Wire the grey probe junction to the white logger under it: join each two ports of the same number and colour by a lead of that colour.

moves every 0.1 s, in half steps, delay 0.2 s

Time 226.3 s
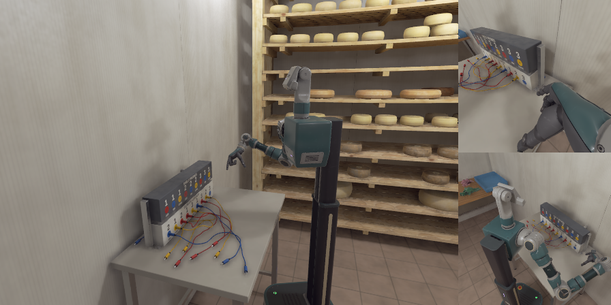C515 R504641674514578439401510490072t515488623i515605623m506543574r490540566l479539560e587623667

R433544543496498502500e414482516
R433544541496498502500e406478512
R437542531e408476508
R442538523500500500500e412472502
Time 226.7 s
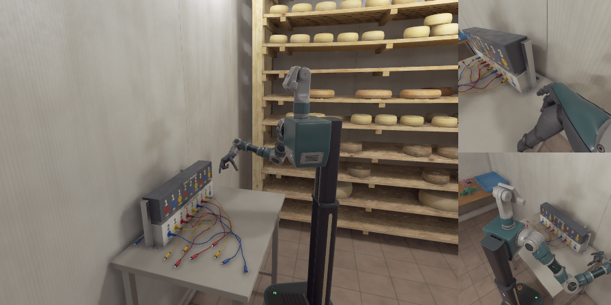C515 R490651683516575436401509487072t515488623i515605623m506543574r490540566l479539560e572619672

R446534513500500500500
R448530505
R452528501
R458524499
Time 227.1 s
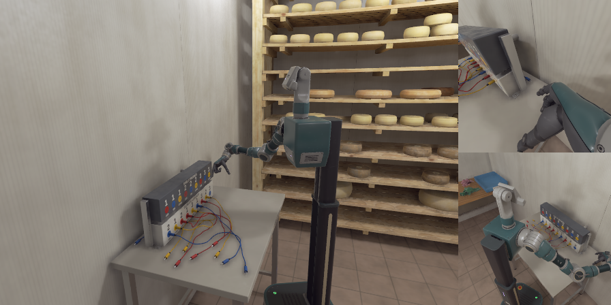C515 R478659687517574435402509485072t515488623i515605623m506543574r490540566l479539560e553614672

R470518499
R482510498
R494502496
hold
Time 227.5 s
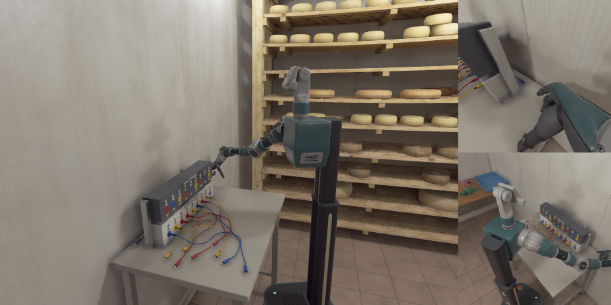C515 R467665688517574435402509485072t515488623i515605623m506543574r490540566l479539560e538607670

hold
hold
R504498494
hold
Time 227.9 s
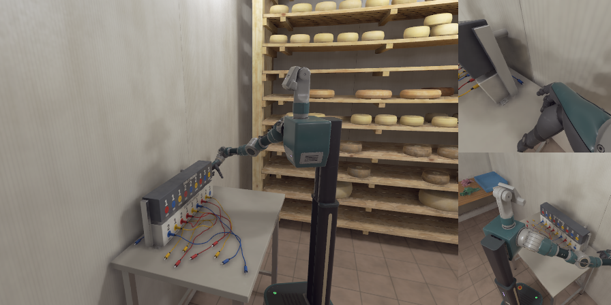C515 R466666688517574435402509485072t515488623i515605623m506543574r490540566l479539560e536605670

hold
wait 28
R498498484500502500500
R491500472
R483502460
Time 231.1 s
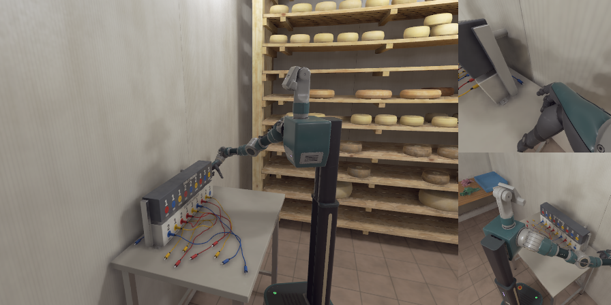C515 R465666688517574435402509485072t515488623i515605623m506543574r490540566l479539560e535604670

R477502452
R473504448500502500500
R473506448
R473506450500502500500
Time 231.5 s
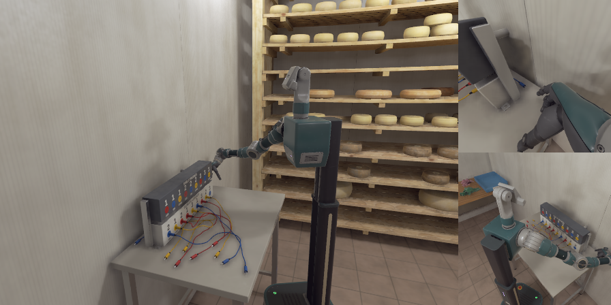C515 R461667681517574435401509485072t515488623i515605623m506543574r490540566l479539560e538610667

R473506450
R473506450500502500500
R473506450
R477506452500502498500e486516474
